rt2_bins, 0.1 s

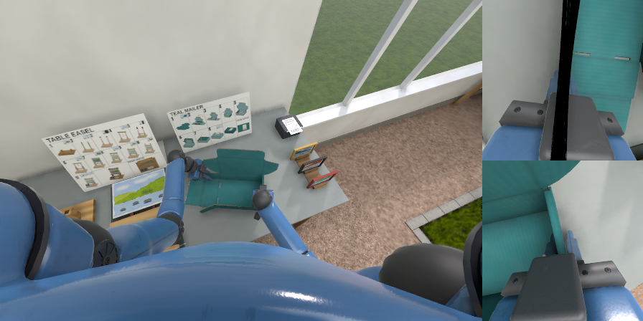R 425 -81 23, 49 -9 -87, -4 -100 8, 18. L 491 196 21, 4 -50 -86, -99 6 -8, 12. Base. Camera 93 4 887, 51 3 -86, 7 -100 0

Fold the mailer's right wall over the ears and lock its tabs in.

0 128 128 128 127 124 128 194 128 128 128 128 128 128 224 128 128 128
